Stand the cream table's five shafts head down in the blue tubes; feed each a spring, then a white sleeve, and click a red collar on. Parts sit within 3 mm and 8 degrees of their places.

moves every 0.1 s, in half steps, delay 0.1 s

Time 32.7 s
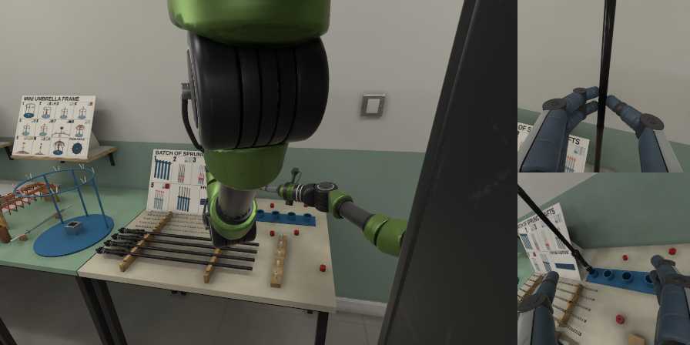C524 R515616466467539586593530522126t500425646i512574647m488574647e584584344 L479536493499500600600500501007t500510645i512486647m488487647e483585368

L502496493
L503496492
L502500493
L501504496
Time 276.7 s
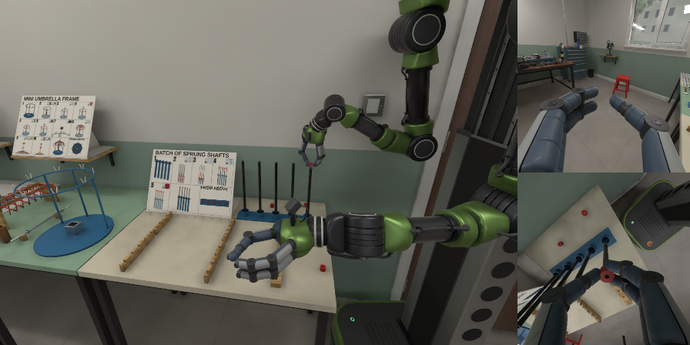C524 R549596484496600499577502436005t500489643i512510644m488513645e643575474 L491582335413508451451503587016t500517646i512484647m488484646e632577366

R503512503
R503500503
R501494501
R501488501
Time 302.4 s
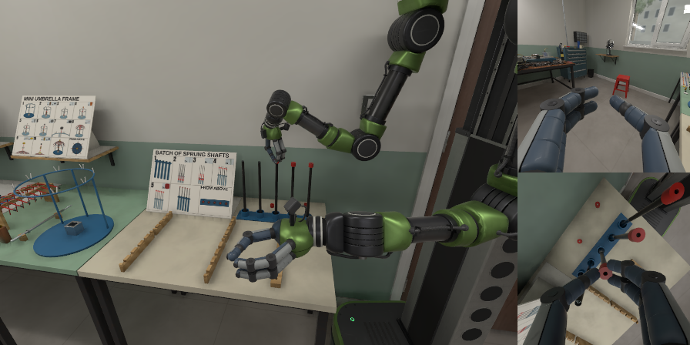C524 R514593490513599500558493419009t500487645i512513646m488512646e595574474 L490582336413508451451503587016t500517646i512484647m488484646e632577366

R501508499
hold
hold
Rt500507497i500493497m500495498
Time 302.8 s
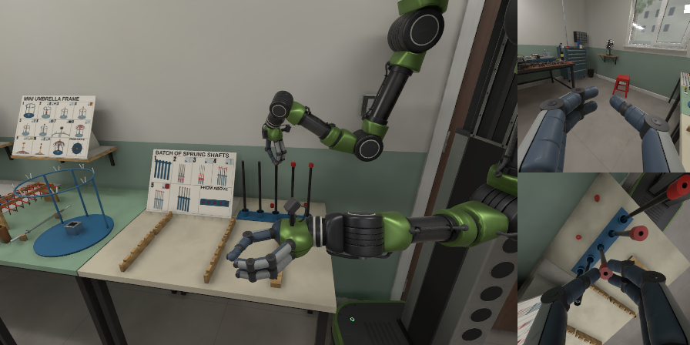C524 R514594490511599499558493419009t500487645i512513646m488512646e596574474 L490582336413508451451503587016t500517646i512484647m488484646e632577366

Rt500506498i500494498
hold
Rt500508497i500492497m500494498
R500502500t500515493i500487494m500489495
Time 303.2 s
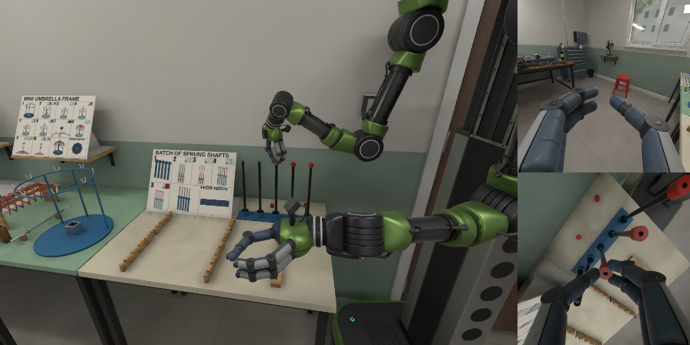C524 R514594490511599499558493419009t500487645i512513646m488512646e596574474 L490582336413508451451503587016t500517646i512484647m488484646e632577366

R500508500t500521489i500482492m500484493
R500512500
R503516500i500482492m500484493
R503520500t500521489i500480491m500482492
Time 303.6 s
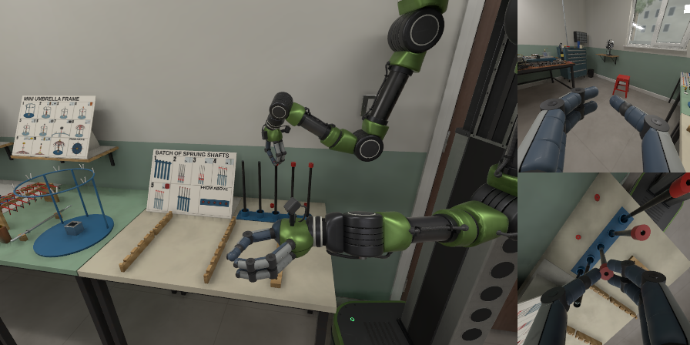C524 R514595490511599499558493419007t500489643i512513646m488512646e597574474 L490582336413508451451503587016t500517646i512484647m488484646e632577366

R503524500t500523487i500477489m500480490
R503524500500500500500t500525485i500475487m500478489
Rt500527483i500475488m500476488
R504510501t500527484
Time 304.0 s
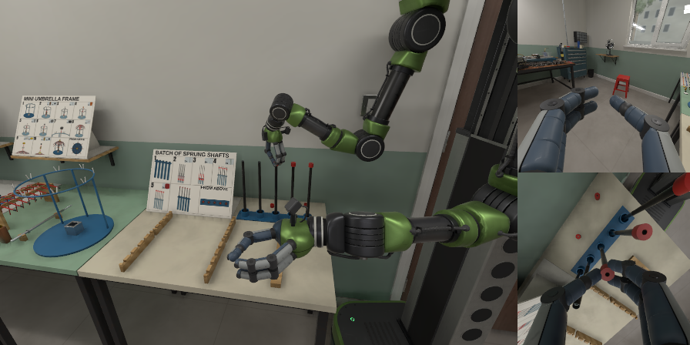C524 R514596490510599499558493419005t500490642i512514645m488511645e597574474 L490582335413508451451503587016t500517646i512484647m488484646e632577366

R504498501t500526485m500477489
R504490501
R504486501
R504484501
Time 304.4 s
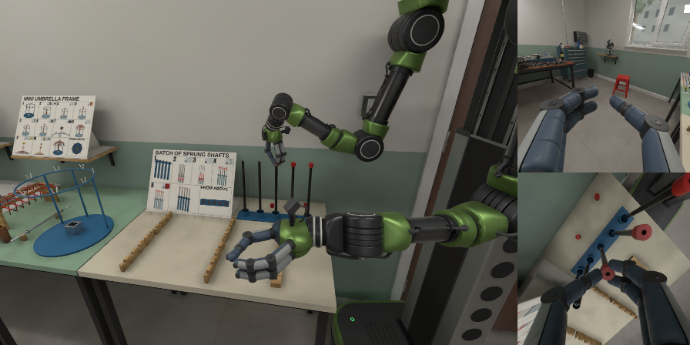C524 R514595490511599498558493419005t500491642i512515646m488511646e597574474 L490583336413508451451503587016t500517646i512484647m488484646e632577366

hold
R503498500
R501508499
hold
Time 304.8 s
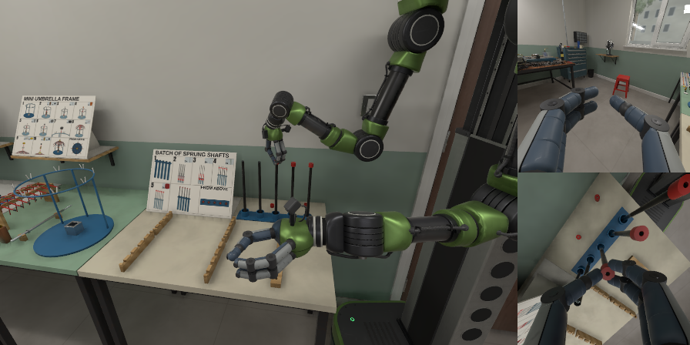C524 R514594490510599499558493419005t500491642i512515646m488511646e597574474 L490582336413508451451503587016t500517646i512484647m488484646e632577366

hold
R503502500
R503500500
R503498500
